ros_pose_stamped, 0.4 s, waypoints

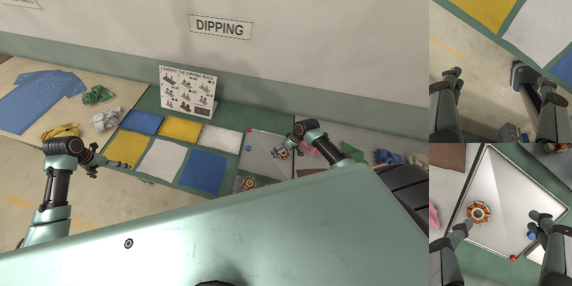R 363 -470 145, 0 0 -100, -10 99 0, 96, tips 0 -57 145, 12 56 147, -12 56 147. L 430 401 233, 0 0 -100, 0 -100 0, 126, tips 0 75 145, 12 -74 147, -12 -74 147. Base. Camera 116 -16 874, 47 -11 -88, -23 -97 0
right_pose: {position: {x: 0.3632, y: -0.4703, z: 0.1448}, orientation: {x: 0.051, y: -0.999, z: -0.001, w: 0.002}}
right_gripper: {position: 0.0965}
right_thumb: {thumb_x: 0.0000, thumb_y: -0.0574, thumb_z: 0.1454}
right_index: {index_x: 0.0115, index_y: 0.0563, index_z: 0.1469}
right_middle: {middle_x: -0.0115, middle_y: 0.0560, middle_z: 0.1470}
left_pose: {position: {x: 0.4298, y: 0.4010, z: 0.2334}, orientation: {x: -1.000, y: 0.000, z: 0.001, w: 0.001}}
left_gripper: {position: 0.1261}
left_thumb: {thumb_x: 0.0000, thumb_y: 0.0751, thumb_z: 0.1455}
left_index: {index_x: 0.0115, index_y: -0.0741, index_z: 0.1465}
left_middle: {middle_x: -0.0115, middle_y: -0.0741, middle_z: 0.1465}
base: {forward: 0.0000, left: 0.0000, turn_left: 0.000}

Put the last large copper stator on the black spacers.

right_pose: {position: {x: 0.3976, y: -0.5412, z: 0.0691}, orientation: {x: 0.067, y: -0.998, z: 0.002, w: 0.000}}
right_gripper: {position: 0.0990}
right_thumb: {thumb_x: 0.0000, thumb_y: -0.0587, thumb_z: 0.1454}
right_index: {index_x: 0.0115, index_y: 0.0573, index_z: 0.1469}
right_middle: {middle_x: -0.0115, middle_y: 0.0570, middle_z: 0.1470}
